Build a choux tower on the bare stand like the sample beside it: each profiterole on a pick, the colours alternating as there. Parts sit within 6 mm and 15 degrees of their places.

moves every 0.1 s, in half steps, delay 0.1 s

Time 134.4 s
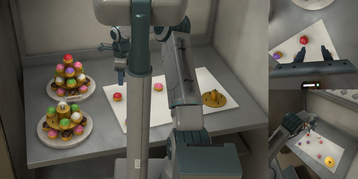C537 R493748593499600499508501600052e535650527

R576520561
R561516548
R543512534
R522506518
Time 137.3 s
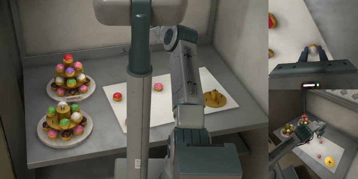C537 R510763606499600499508501600032e541663534

R462478463500496500508
R445466447502496500500
R436460440500496500500
R429460434498494500500
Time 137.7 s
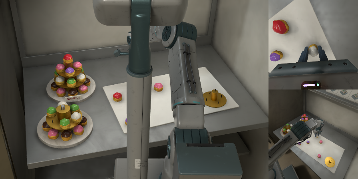C537 R501758597499600500506500600031e537653529

R429462432500494500500
R429464432500494500500
R429468432498494500500
R427472433498492500500
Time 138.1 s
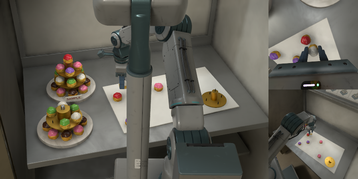C537 R485750582499600500501500600032e530644522

R425472431500492500500
R427470431500494500500
R427470431500494500500
R427472433500492500500
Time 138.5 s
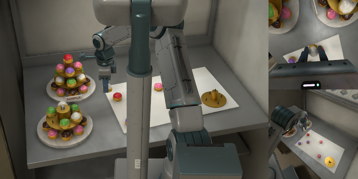C537 R469743568500600500496500600032e522637515

R427472433500492500500
R427472431498494500500
R427472431498494500500
R427472431500494500500
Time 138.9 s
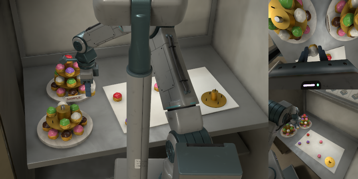C537 R452737553500600499491501600032e514634509

R427474433500494500500
R427480431500494500500
R425490431500494500500
R427498431500494500500
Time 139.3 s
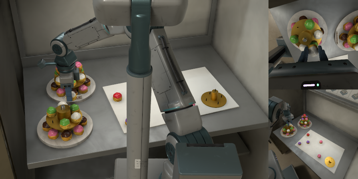C537 R436732538500600499486500599032e505633503

R432506436500494500500
R445512449
R462514463500498502500
R482508482
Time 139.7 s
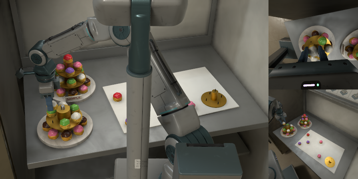C537 R422735524500600500482500598032e497636500

hold
R500500500
hold
R502502500
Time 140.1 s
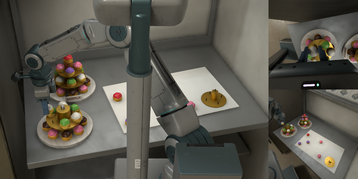C537 R421735524499600500482500598032e496636500

R508518503
R515536505e502512516
R514546503
R512546501
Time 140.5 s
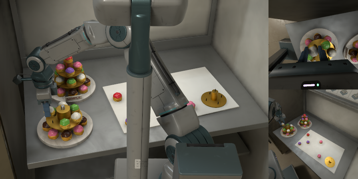C537 R423740524500600500482500598032e496638502

R506536501
R502528502
R500520500
R500514498
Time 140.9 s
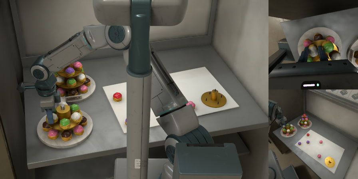C537 R424748524500600500482500598032e495640504

R500510500
R500508500
hold
hold
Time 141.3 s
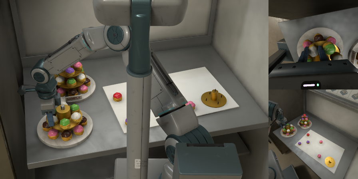C537 R424750524499600500482500598032e495641504

R502502500500500498513
hold
hold
hold
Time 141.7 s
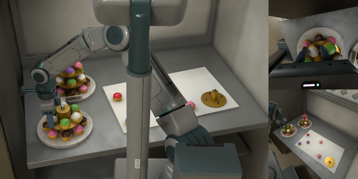C537 R424750524500600500482500598045e494641504

R496484498
R488460497
R498438502500500500496
R525428510500502500500
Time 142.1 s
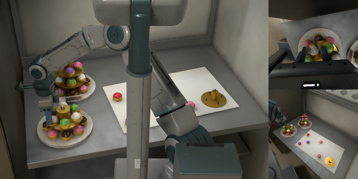C537 R423742524500600500482500598044e496638502

R554438519
R573460525500504500500
R583484530498506500500
R596498533498506500500
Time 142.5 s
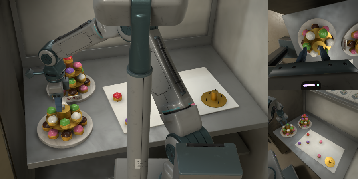C537 R437733529500600500485500599041e508629501

R602506534500506500500
R604508536500506500500
R602510536500506500500
R604510536500506500500
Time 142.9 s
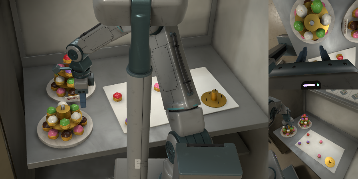C537 R460735537499600500490500599041e521624500

R604510534500506498500
R604508536500506498500
R602510536500506500500
R604510536500506500500
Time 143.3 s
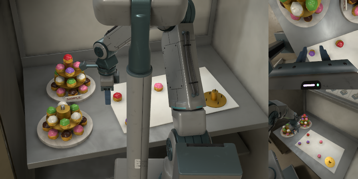C537 R482737545499600500494500600041e532621499

R604510536500508500500
R602508536500508500500
R602508536500506498500
R602510536500506498500
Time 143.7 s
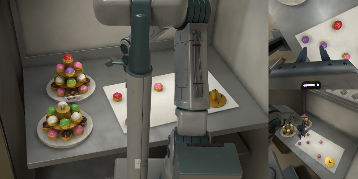C537 R505739552500600500500500600041e543620499

R602510536500508500500
R602510536500508500500
R604510536500506500500e553512509
R604510536500506500500e553514509
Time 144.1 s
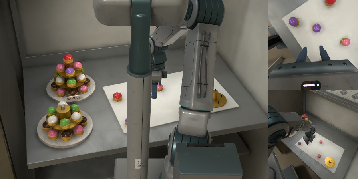C537 R528741560499600499505501600041e554622501

R604510536502506500500e549516509
R602510536502506498500e547518510
R602508536500506498500
R602510536500506500500
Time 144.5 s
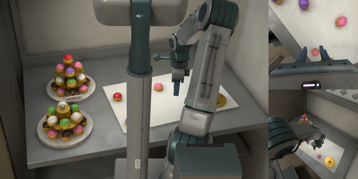C537 R553743569500600500510500599041e565626503

R602510536500506500500
R604510536500506500500
R602510536500506500500
R600510535502506500500
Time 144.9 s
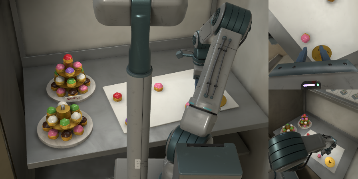C537 R573745576499600499514501599041e575633506

R587508530502504500500
R567506524500504498500
R540504516
R517502506
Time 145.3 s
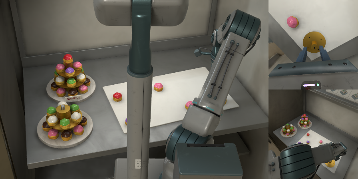C537 R588747581499600500517501599041e582639508

hold
hold
hold
R498514498
R500528498
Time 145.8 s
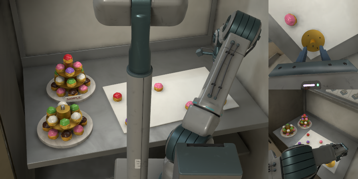C537 R588747581500600500517500599041e582639508

R500536500
R500534500
R498534500
R498534500
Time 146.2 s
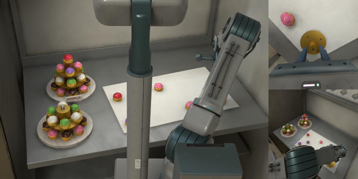C537 R588755581500600500517500599041e583643511

R500528500
R502518500
R500510500
hold
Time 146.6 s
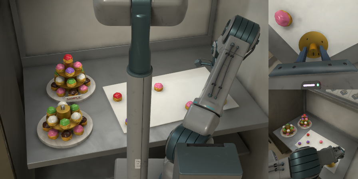C537 R588760581500600500517500599041e583645513

hold
R500500500500500500477
hold
hold
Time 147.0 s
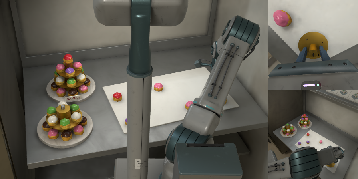C537 R588760581500600500517500599026e583646513

hold
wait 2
R479482494
R456464486
R434450478
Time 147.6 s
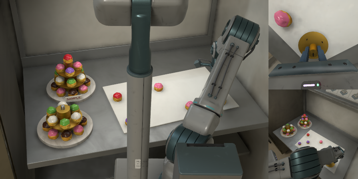C537 R585758580500600500517500599026e581642511

R419446474500502500500
R409456471
R400470467
R398480468500502502500
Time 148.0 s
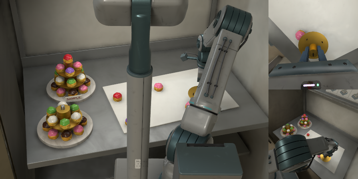C537 R567748574500600500518500598026e570631506

R398482468
R398484468498502500500
R398484468498502500500
R398484468500502500500
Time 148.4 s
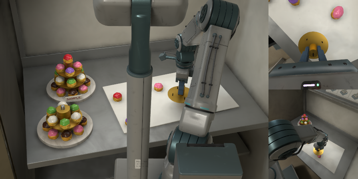C537 R545744567500600500519500598026e559625504

R398482468500502500500
R398482468500502500500
R398484468
R398484468500502502500
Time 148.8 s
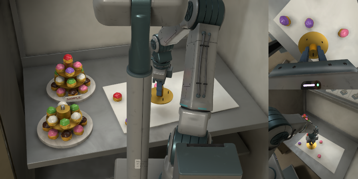C537 R522741560500600500521500598026e548622501

R398482468
R398482468500502500500
R398484468
R398484468498502500500
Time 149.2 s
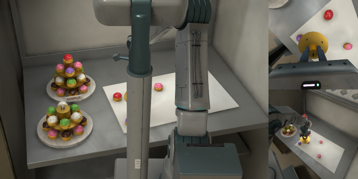C537 R497737553500600500522500598026e537620499

R401484469
R401484469500502500500
R398484468
R398482466500502502500
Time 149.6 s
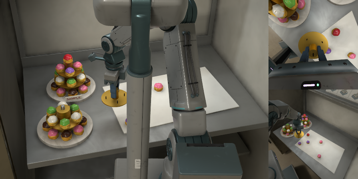C537 R475733546500600500524500597026e527621498

R398484468500502502500
R398484468500502500500
R396486468
R399492470
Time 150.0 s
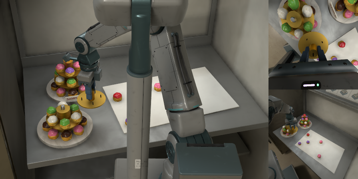C537 R455730540500600500525500597026e515625498

R407498471500502502500
R425502477
R446502483
R473500491
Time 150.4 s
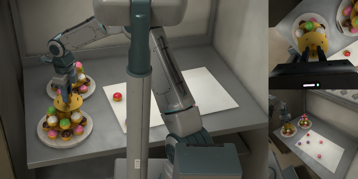C537 R437730534500600500526500597026e505630499

R492500497
hold
hold
hold
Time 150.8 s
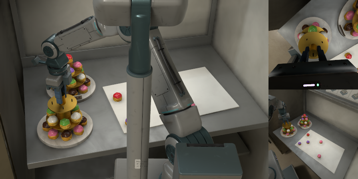C537 R434730533500600499526501597026e504630499

hold
R500504500
R500508500
R500510500
R500512500
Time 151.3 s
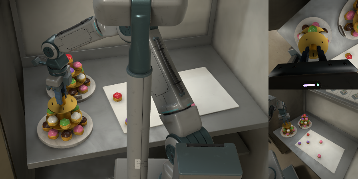C537 R434731533500600500526501597026e504630499

R500512500
R500510500
R502510500
R502510500
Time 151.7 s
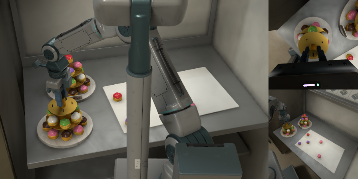C537 R434734533500600499526501597026e503631500

R500510502
R500510500
R500510500
R500508500
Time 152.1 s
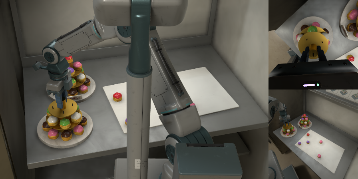C537 R434736533500600499526501597026e503632500

hold
hold
R500500500
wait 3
R500500500500500500512
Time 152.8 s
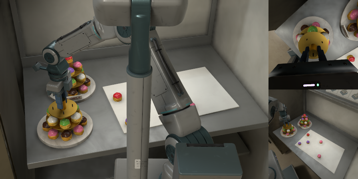C537 R434736533500600499526501597026e503632500

hold
hold
hold
R502496502500500500514
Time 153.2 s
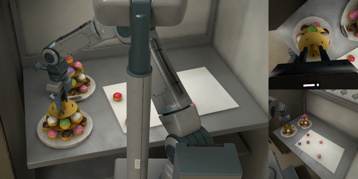C537 R434737533500600499526501597038e502632501

R509476505
R515452511
R526440518500502500500
R537446525
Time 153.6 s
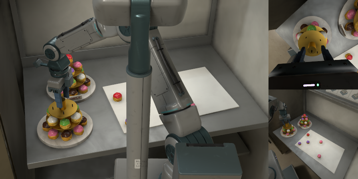C537 R436730535500600500526500597052e507629499

R547474534
R560504540
R573522551500502500500
R584528558
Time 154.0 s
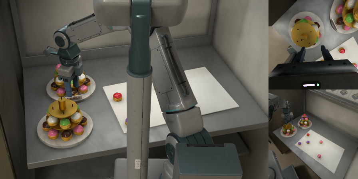C537 R448726543500600500527501596052e514626500

R588528562500502500500
R590530562500504500500
R588530562
R588528560
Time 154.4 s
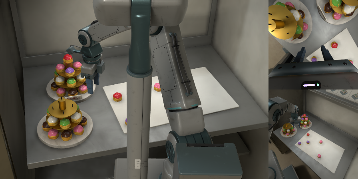C537 R467732556499600500529501596052e523627505

R588528560500502500500
R588528562
R588530562500502498500
R588528562
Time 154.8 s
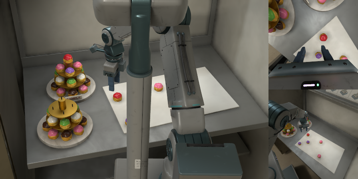C537 R487739569499600499530501595052e532631512

R588528562502504500500
R588528562
R588528560500502500500
R586530560500502500500
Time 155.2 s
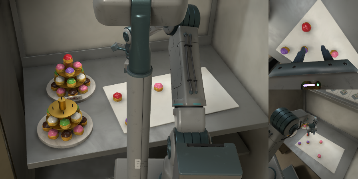C537 R506745583500600500532500595052e541638518

R586530560
R582526556
R567520546500502500500
R547516534
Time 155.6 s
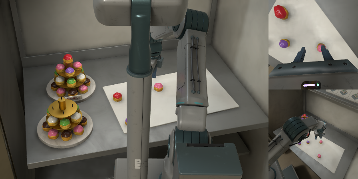C537 R526752596499600499533501594052e549646525

R524508518
hold
hold
hold
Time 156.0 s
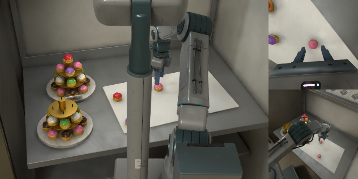C537 R529753598499600500533501594052e550648526

R500520500
R500538500
R500542500
R500534500
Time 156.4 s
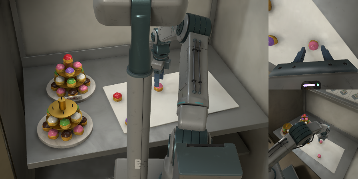C537 R529758598499600500534501594052e550651528

R500524500
R498518500
hold
R500502500
